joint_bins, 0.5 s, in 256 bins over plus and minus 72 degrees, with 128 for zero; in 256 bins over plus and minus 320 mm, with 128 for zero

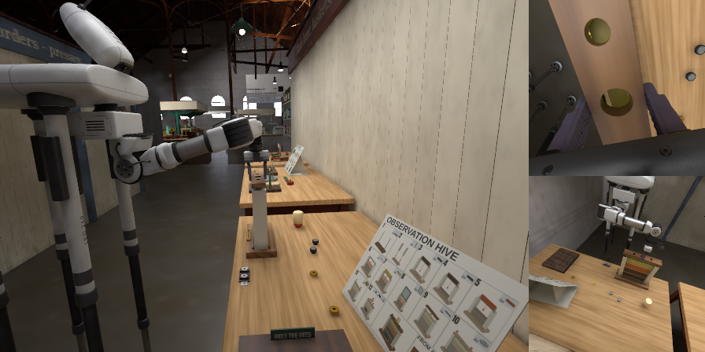R joints 12 106 -88 98 -76 90 -4, 650 318 319, 3 -1 -100, 100 0 3, 57. Torso joints 675. Base. Camera 635 -913 560, 4 98 -19, 100 -4 -3

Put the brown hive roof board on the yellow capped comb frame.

128 128 128 129 128 128 129 88 128 128 128 128
